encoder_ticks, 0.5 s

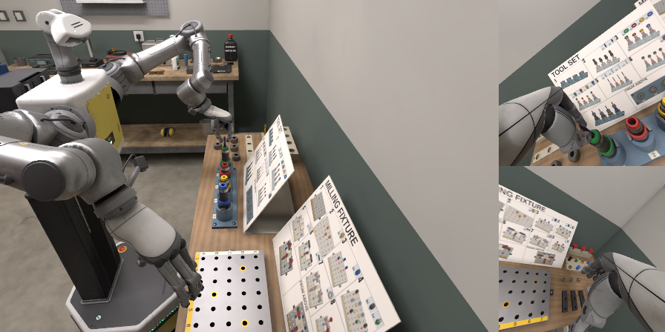R joints 45 133 -61 108 -82 44 -141, 413 -618 294, 0 0 -100, 81 -59 0, 104, tips 9 -10 133, 25 112 135, 7 113 135, -11 113 131. L joints 103 53 -93 125 -121 76 -76, 526 86 189, 7 0 -100, -100 -3 -7, 3, tips 16 -36 134, 17 -62 136, 7 -49 68, -11 -46 60. Torso joints 687. Base. Camera 524 -953 735, 8 83 -55, 100 -10 0
2566,3563,1354,3281,1120,2543,442,104,9,-10,133,25,112,135,7,113,135,-11,113,131,3224,2653,992,3474,677,2911,1179,3,16,-36,134,17,-62,136,7,-49,68,-11,-46,60,687,0,0,2048

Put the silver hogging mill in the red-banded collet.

2566,3563,1354,3282,1120,2543,442,104,9,-10,133,25,112,135,7,113,135,-11,113,131,3254,2682,1006,3468,724,2906,1141,22,14,-25,134,16,-77,135,7,-47,75,-11,-43,71,687,0,0,2048
